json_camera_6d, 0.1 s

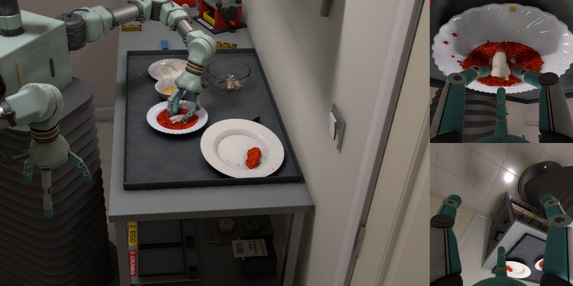R -377 105 1332, -3 81 59, -6 -59 81, 142, tips 0 -82 147, 71 41 147, -71 41 147. L -127 -104 1947, -36 90 26, 92 39 -8, 46, tips 0 31 147, 27 -16 147, -27 -16 147. Base. Camera 1108, 3 -81 -59
{"right": {"position": [-0.377, 0.105, 1.332], "rotation": [-0.998, 0.005, -0.065, -0.056, -0.589, 0.806], "gripper": 0.142, "thumb": [0.000, -0.082, 0.147], "index": [0.071, 0.041, 0.147], "middle": [-0.071, 0.041, 0.147]}, "left": {"position": [-0.127, -0.104, 1.947], "rotation": [0.174, -0.205, 0.963, 0.917, 0.389, -0.083], "gripper": 0.046, "thumb": [0.000, 0.031, 0.147], "index": [0.027, -0.016, 0.147], "middle": [-0.027, -0.016, 0.147]}, "base": [0.000, 0.000, 0.000]}

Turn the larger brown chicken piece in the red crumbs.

{"right": {"position": [-0.377, 0.105, 1.332], "rotation": [-0.998, 0.006, -0.065, -0.056, -0.590, 0.805], "gripper": 0.142, "thumb": [0.000, -0.083, 0.147], "index": [0.071, 0.041, 0.147], "middle": [-0.071, 0.041, 0.147]}, "left": {"position": [-0.120, -0.116, 1.937], "rotation": [0.066, -0.401, 0.914, 0.957, 0.285, 0.056], "gripper": 0.046, "thumb": [0.000, 0.031, 0.147], "index": [0.028, -0.016, 0.147], "middle": [-0.027, -0.016, 0.147]}, "base": [0.000, 0.000, 0.000]}
